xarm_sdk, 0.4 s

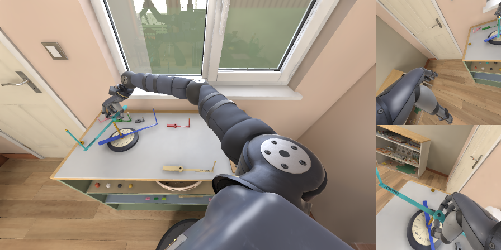R 691 -122 172, -17 26 -95, 80 61 2, 11, tips 18 28 107, 18 64 108, 6 45 63, -10 43 56, -22 42 51. L 415 401 372, 0 0 -100, -100 0 0, 96, tips 15 12 123, 21 -106 124, 4 -106 125, -13 -107 122, -28 -104 102. Base. Head -45 46. Camera 107 -57 605, 49 -49 -72, -71 -71 0
right.set_servo_cartesian([690.9, -121.7, 172.4, 178.8, -18.2, 127.6])
right.set_gripper_position(101)
right.move_thumb(17.7, 28.0, 106.9)
right.move_index(17.7, 64.0, 108.3)
right.move_middle(6.4, 44.9, 63.0)
right.move_ring(-10.5, 43.1, 55.5)
right.move_little(-22.0, 41.9, 50.5)
left.set_servo_cartesian([414.6, 400.6, 372.0, 180.0, 0.0, -90.0])
left.set_gripper_position(850)
left.move_thumb(15.0, 12.0, 123.1)
left.move_index(21.1, -105.6, 124.2)
left.move_middle(4.0, -106.2, 125.3)
left.move_ring(-12.5, -106.9, 121.5)
left.move_little(-28.2, -104.4, 102.2)
base.move(0.0, 0.0, 0.0)
head.move(-45.0, 45.9)

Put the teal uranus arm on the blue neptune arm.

right.set_servo_cartesian([696.1, -112.0, 173.3, 178.8, -18.1, 128.5])
right.set_gripper_position(0)
right.move_thumb(18.2, 36.2, 103.2)
right.move_index(19.9, 53.9, 103.5)
right.move_middle(6.4, 44.9, 62.9)
right.move_ring(-10.7, 43.4, 55.3)
right.move_little(-21.6, 41.9, 50.5)
left.set_servo_cartesian([414.4, 400.5, 372.1, 180.0, 0.0, -90.0])
